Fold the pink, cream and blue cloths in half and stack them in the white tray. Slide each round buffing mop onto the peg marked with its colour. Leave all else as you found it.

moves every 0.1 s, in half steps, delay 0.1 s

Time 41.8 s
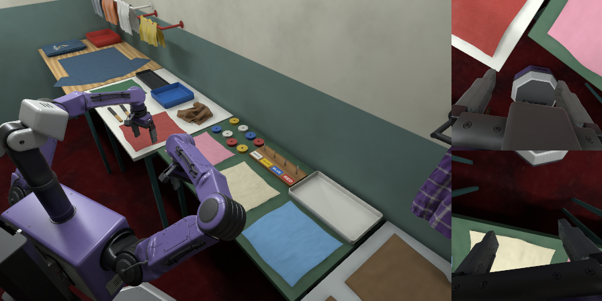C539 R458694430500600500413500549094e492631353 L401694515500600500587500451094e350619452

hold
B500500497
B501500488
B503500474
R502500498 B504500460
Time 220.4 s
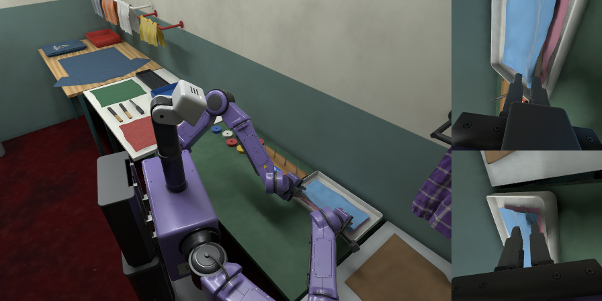C539 R598710403560567544446574461016e537676300 L568710445560567544446574461016e490625473

R469472477498500502500 L455466513496498502500
R461468472495504509500 L445464528491494505500
R452466465490506519519 L437464543481490508509
R445468462487508528500 L432466556475486511500e434480590
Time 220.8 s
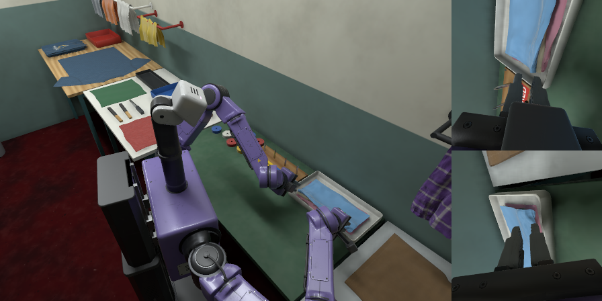C539 R594706399559569543444573460016e534675297 L561705447559569543446573458018e485621476

R441468458486510532537 L429468566471484513509
R441470458486510532500 L432472572470484516500
R441470456486510532540 L432476578470484516509
R443474456486510532538e494488497 L435480582470484516500e416520610
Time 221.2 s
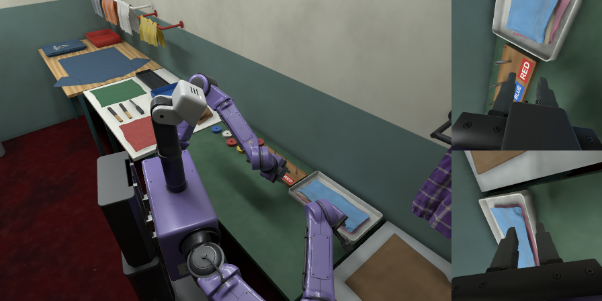C539 R586702394551578536433562459029e532672295 L552700455552577537445564446034e474619490

R445478458485508530524 L437482584470484516508e413532606
R450482463487508528500 L439486585470484516500e413542604
R454486467489508523508 L441488587470484516509e412550597
R460486470490506521500 L442490589470484518500e411556589
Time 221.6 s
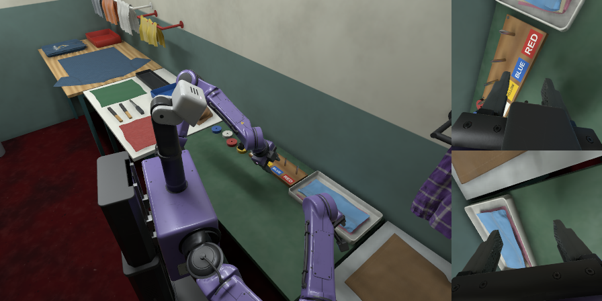C539 R577698387538588527422547458088e531670295 L541697469542587527446548431060e461622507

R465488474490506517505 L444492589470484518508e413566582
R471492479492504515500 L444494589470484516500e419584582
R478494484493504513500 L446498589470484516500e422594575
R485496490 L446500591470484516500e427600569
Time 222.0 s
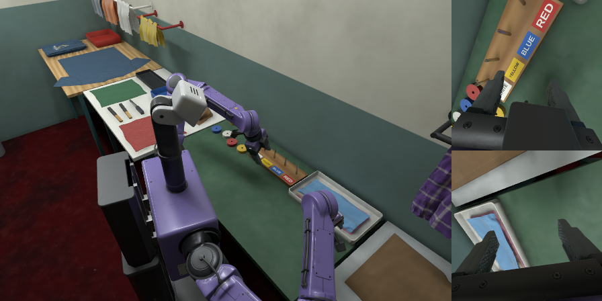C539 R572696383531592523417538459093e530669294 L534696481534593516448533421068e448632520

R489496493497502506500 L448502592470482516500e432604558
R493498495 L450504592470482518500e437600547
L452506592470484516500e444600537
L456510590474486515500e451592528
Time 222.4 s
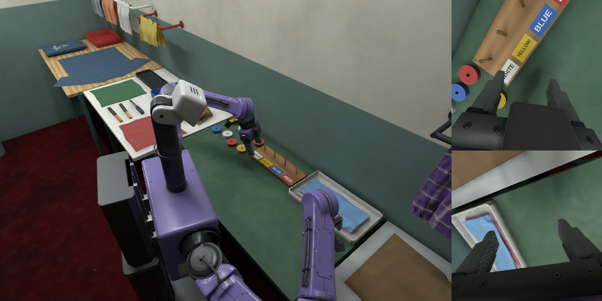C539 R570695382528594520415534459093e530668294 L525695496525597502454514412068e436647530

L458512587479488512500
L463516583487492510500
L466518576
L472522570
